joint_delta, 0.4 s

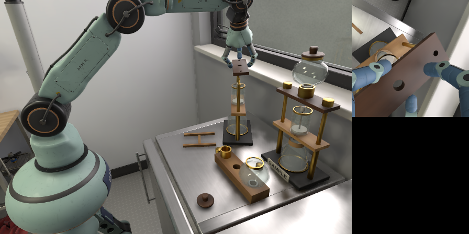R joints 3 39 51 21 72 -5, 686 45 329, 24 32 -92, 97 -9 23, 55, tips 0 -37 147, 25 14 146, -34 21 147. Torso joints 314. Base. Camera 197 -715 589, 23 85 -48, 94 -32 -11

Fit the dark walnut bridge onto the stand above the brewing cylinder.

R502495514515494509497t500502499i501501500m504496499 B500500500
